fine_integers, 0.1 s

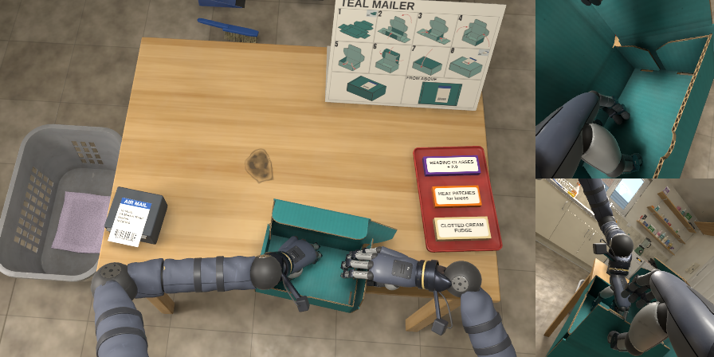R 393 -166 890, 10 51 -85, 15 84 52, 55, tips 15 13 124, 21 83 125, 4 83 125, -13 80 122, -27 82 111. L 444 -45 757, 0 0 -100, -70 71 -1, 55, tips 15 -12 124, 24 -81 125, 6 -82 125, -10 -40 66, -22 -39 60. Base. Camera 95 11 2124, 39 3 -92, 5 -100 -1
39277,-16637,88955,2669,29624,8376,5487,1479,1315,12426,2071,8292,12547,391,8311,12521,-1267,8021,12161,-2688,8179,11119,44370,-4493,75735,-11906,29042,-99,5455,1540,-1196,12442,2376,-8144,12533,644,-8157,12531,-1034,-3979,6582,-2155,-3892,5967,0,0,0

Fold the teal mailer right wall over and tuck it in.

38898,-20301,87592,2917,29312,9140,5127,1479,1215,12426,2071,8192,12547,390,8181,12519,-1267,8221,12161,-2788,8479,10919,44279,-4512,74454,-12018,28984,-241,3992,2040,-2194,12437,2379,-8123,12532,692,-8232,12529,-1041,-3978,6579,-2131,-3893,5983,3,-2,-2
